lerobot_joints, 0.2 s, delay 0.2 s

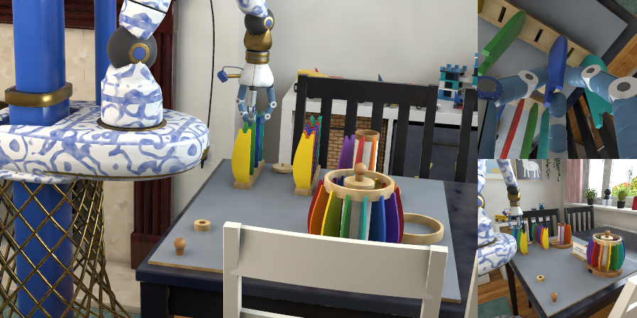R joints -36 19 10 129 -5 32 -40, 301 248 148, -1 0 -100, -1 100 0, 21, tips 0 -18 146, 16 9 147, -15 9 146. Torso joints 523. Base. Camera 632 -1666 640, -18 94 -29, 98 20 4
{"j1.pos": -36.2, "j2.pos": 19.2, "j3.pos": 10.3, "j4.pos": 129.0, "j5.pos": -5.3, "j6.pos": 32.3, "j7.pos": -40.3, "grip.pos": 14, "thumb_x.pos": 0.0, "thumb_y.pos": -18.4, "thumb_z.pos": 146.2, "index_x.pos": 16.0, "index_y.pos": 9.0, "index_z.pos": 146.6, "middle_x.pos": -15.5, "middle_y.pos": 9.4, "middle_z.pos": 146.2, "t1.pos": 523.5, "forward.pos": 0.0, "left.pos": 0.0, "turn_left.pos": 0.0}

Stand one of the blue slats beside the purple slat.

{"j1.pos": -36.2, "j2.pos": 19.2, "j3.pos": 10.2, "j4.pos": 129.2, "j5.pos": -5.4, "j6.pos": 32.0, "j7.pos": -40.3, "grip.pos": 10, "thumb_x.pos": 0.0, "thumb_y.pos": -14.4, "thumb_z.pos": 146.2, "index_x.pos": 12.0, "index_y.pos": 7.0, "index_z.pos": 146.6, "middle_x.pos": -12.5, "middle_y.pos": 7.4, "middle_z.pos": 146.2, "t1.pos": 523.5, "forward.pos": 0.0, "left.pos": 0.0, "turn_left.pos": 0.0}
